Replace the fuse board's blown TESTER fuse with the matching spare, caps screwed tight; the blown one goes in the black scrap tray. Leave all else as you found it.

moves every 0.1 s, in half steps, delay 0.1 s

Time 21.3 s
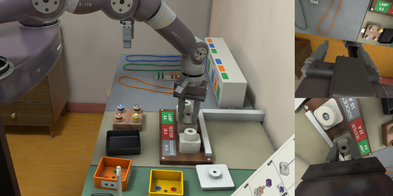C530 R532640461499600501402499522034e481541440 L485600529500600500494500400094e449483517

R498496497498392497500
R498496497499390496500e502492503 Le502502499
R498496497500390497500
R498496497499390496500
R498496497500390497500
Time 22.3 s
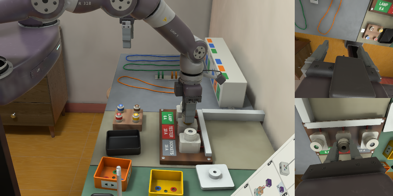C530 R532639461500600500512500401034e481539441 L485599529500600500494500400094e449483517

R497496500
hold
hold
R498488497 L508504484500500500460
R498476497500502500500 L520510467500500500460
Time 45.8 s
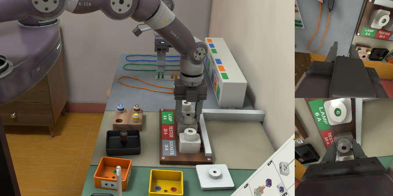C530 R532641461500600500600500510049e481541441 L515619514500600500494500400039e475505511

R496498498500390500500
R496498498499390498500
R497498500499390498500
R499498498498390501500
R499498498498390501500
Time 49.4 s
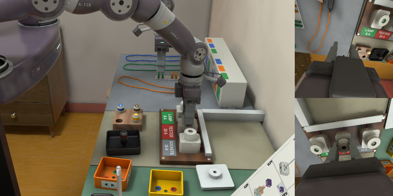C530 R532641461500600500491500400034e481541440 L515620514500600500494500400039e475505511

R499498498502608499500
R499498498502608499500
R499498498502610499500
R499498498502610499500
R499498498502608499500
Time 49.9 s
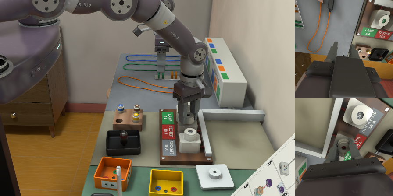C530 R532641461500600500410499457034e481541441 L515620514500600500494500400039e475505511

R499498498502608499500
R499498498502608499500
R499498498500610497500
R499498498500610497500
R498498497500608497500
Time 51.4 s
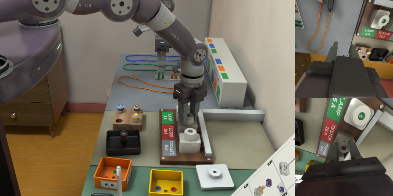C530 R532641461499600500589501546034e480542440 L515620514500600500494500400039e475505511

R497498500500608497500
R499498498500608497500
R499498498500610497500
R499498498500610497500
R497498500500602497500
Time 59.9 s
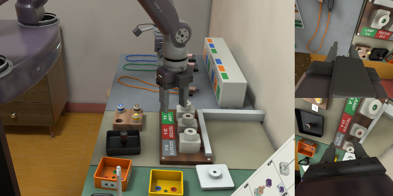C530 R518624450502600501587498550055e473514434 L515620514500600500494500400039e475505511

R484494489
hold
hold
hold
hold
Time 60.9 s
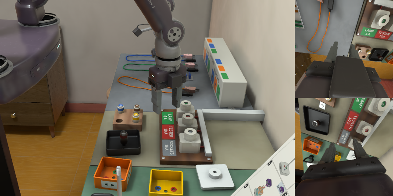C530 R514622447500600500587500550055e471511433 L515620514500600500494500400039e475505511

hold
hold
hold
hold
hold
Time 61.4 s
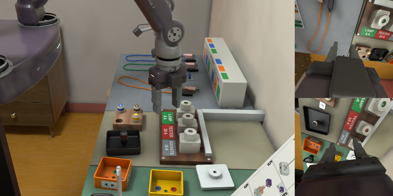C530 R514622447500600500587500550055e471511433 L515620514500600500494500400039e475505511

done
